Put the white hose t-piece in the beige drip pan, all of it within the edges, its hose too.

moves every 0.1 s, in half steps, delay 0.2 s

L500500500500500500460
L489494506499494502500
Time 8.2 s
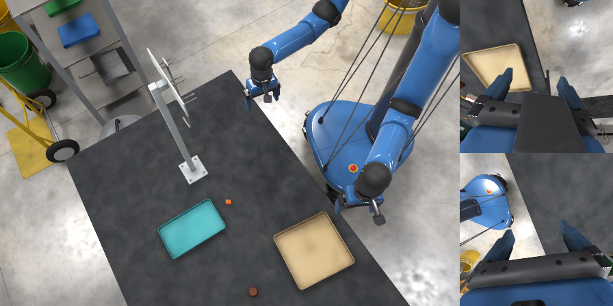C565 R500797432499600495407498463094e557752489 L566796331495600492600506506094e608764401

L474484515500486506500
L457476525498478510500
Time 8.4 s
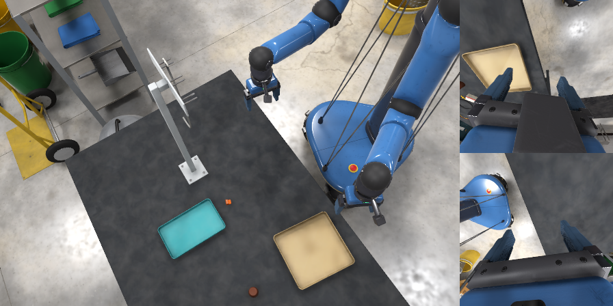C565 R500797432499600495407498463094e557752489 L566796332494600492600506506093e608764401

L443468533496470514500
L428462544499460517500
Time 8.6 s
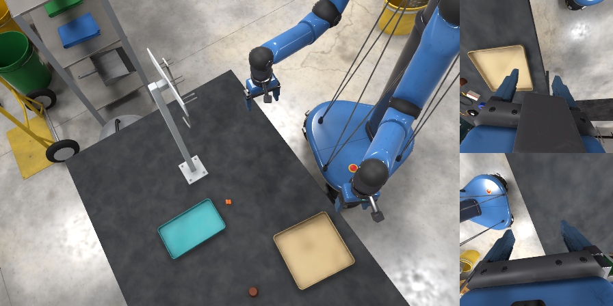C565 R500797432499600495407498463094e557752489 L562794334492599491599509513064e607764402

L416456556500454520500
L409454562502450520500
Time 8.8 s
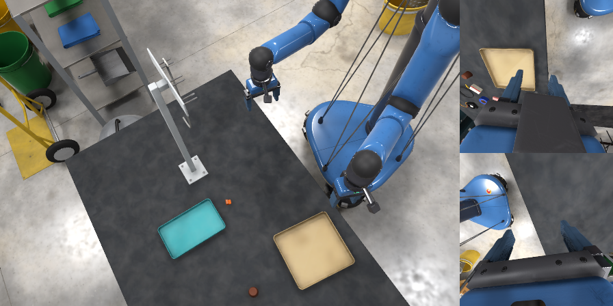C565 R500797432499600495407498463094e557752489 L555791338488599488596515525054e607765403

L409454564504448521500
L409452564506448522500
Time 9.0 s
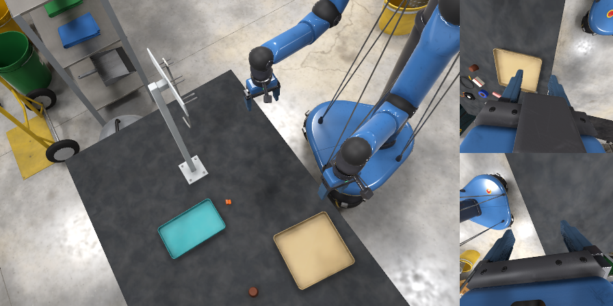C565 R500797432499600495407498463094e557752489 L546786344483597486588522542054e605765404

L410452565508450523500
L410452565508450523500
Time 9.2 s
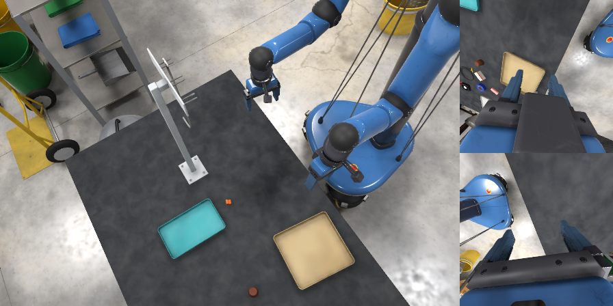C565 R500797432499600495407498463094e557752489 L536781351478596483576527559054e602764405

L412450565510452524500
L412448565510454522500
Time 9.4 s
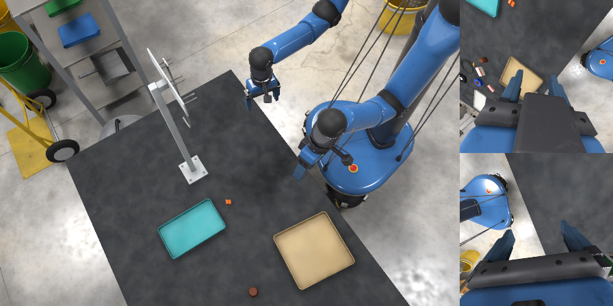C565 R500797432499600495407498463094e557752489 L526775358474595481560532573054e599764405

L415446564513454521500
L415444564512456522500
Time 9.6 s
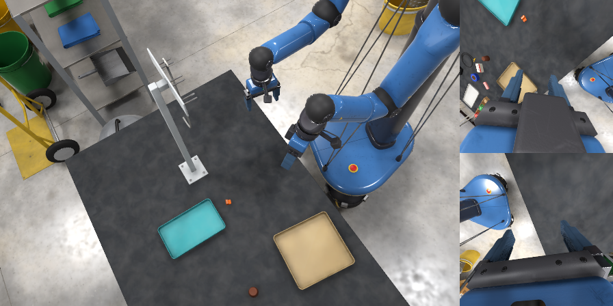C565 R500797432499600495407498463094e557752489 L516770366469593479543533584054e594763406

L416440562512456522500
L416436561513458521500
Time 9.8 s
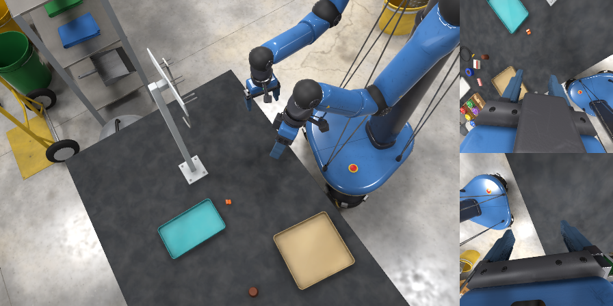C565 R500797432499600495407498463094e557752489 L507764373466591478525532591054e587760407

L418434557513462521500
L421430556514464519500
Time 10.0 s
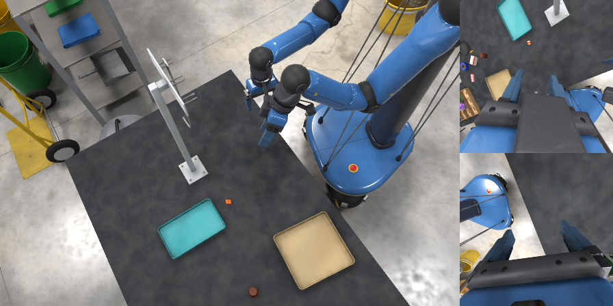C565 R500797432499600495407498463094e557752489 L497757380463589475507529595054e580758408

L421426554514466519500
L425422549512470518500
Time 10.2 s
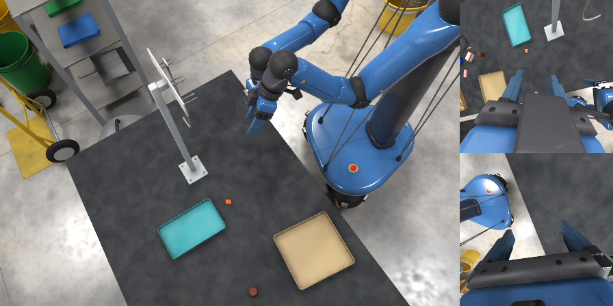C565 R500797432499600495407498463094e557752489 L488750386460588474491524597054e572754410

L427418546510472517500
L429414542510476517500
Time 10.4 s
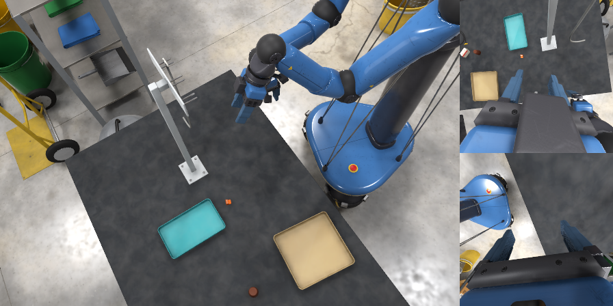C565 R500797432499600495407498463094e557752489 L479741392457586473477518596054e563748412

L430410538508480516500
L435406531507482514500
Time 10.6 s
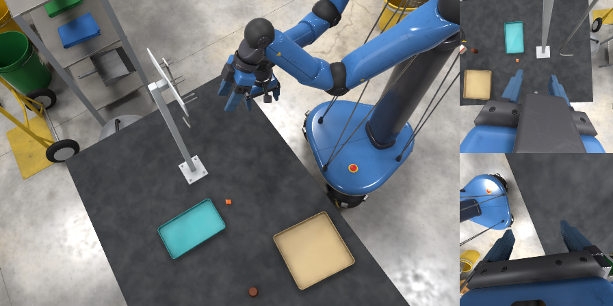C565 R500797432499600495407498463094e557752489 L471732397455585472466513593054e555742415

L438402529508484512500
L443400524506488511500
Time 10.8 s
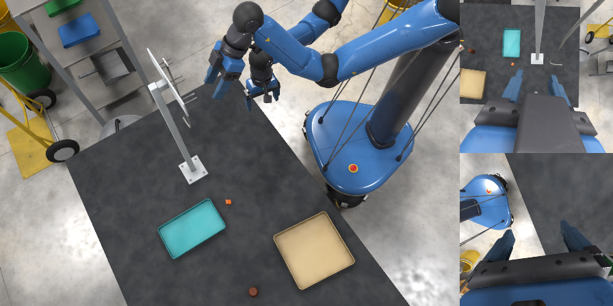C565 R500797432499600495407498463094e557752489 L463722401452583471459508591054e548734417

L447400519502492510500
L454410511501494507500
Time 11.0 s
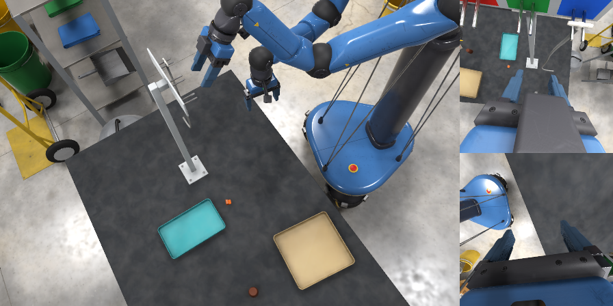C565 R500797432499600495407498463094e557752489 L456711404451582470453504588054e541725420

L465422507501496507500
L474438505
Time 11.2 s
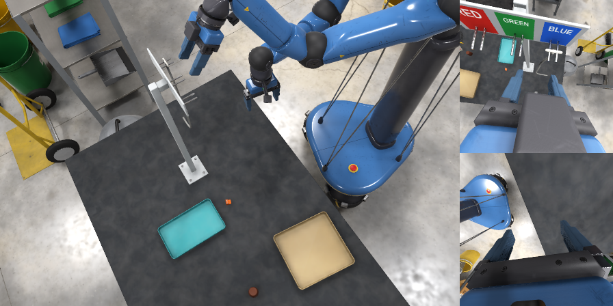C565 R500797432499600495407498463094e557752489 L451700405449580469450501587054e536715421

L481454503
L488470502499500502500
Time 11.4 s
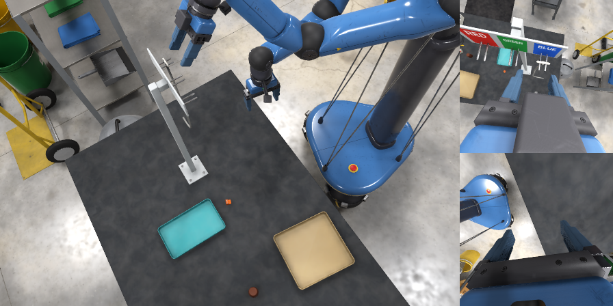C565 R500797432499600495407498463094e557752489 L447693406448579469449500586054e532706422

L494486500
L498496499
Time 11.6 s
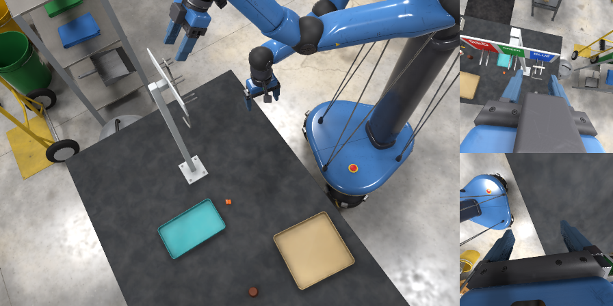C565 R500797432499600495407498463094e557752489 L445688406448579469449500586054e530701422

hold
hold
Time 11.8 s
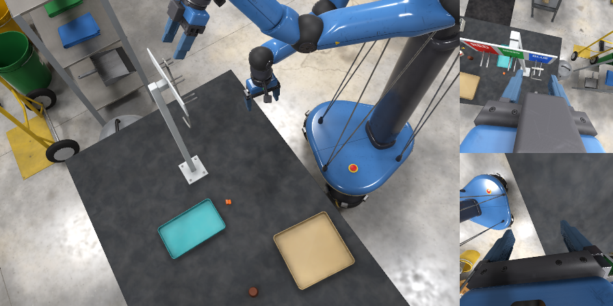C565 R500797432499600495407498463094e557752489 L445687406447579469449500586054e530699422

L500500500500500500497
L494510498500500500496
L487520495
